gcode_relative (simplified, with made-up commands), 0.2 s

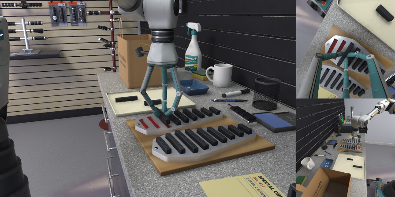R 564 -187 47, 0 0 -100, 98 22 0, 10, tips 0 -13 199, 7 8 198, -9 7 198. Base. Camera 433 -833 323, 13 94 -33, 99 -14 -1

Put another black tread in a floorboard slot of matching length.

G91 G1 X3.9 Y-1.8 Z-4.4 A0.3 B0.2 C0.5 S0.4
